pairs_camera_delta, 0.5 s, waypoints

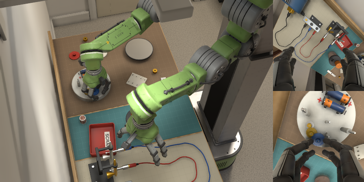R -161 3 1556, -1 56 83, 71 -58 40, 24, tips 18 -20 146, 18 20 146, -18 18 146, -18 -18 146. L 17 166 1184, -1 55 83, -78 -53 34, 126, tips 18 74 147, 18 -74 147, -18 -74 147, -18 74 147. Base. Camera 1347, 1 -56 -83

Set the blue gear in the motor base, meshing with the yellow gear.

R: position x=+0 y=-13 z=-19 rotation rx=-0.1 ry=+0.1 rz=-0.1 grip=+8 thumb thumb_x=+0 thumb_y=-3 thumb_z=+1 index index_x=+0 index_y=+4 index_z=+0 middle middle_x=+0 middle_y=+5 middle_z=+1 ring ring_x=+0 ring_y=-5 ring_z=+1 | L: position x=+0 y=+0 z=+0 | base forward=+0 left=+0 turn_left=+0.0
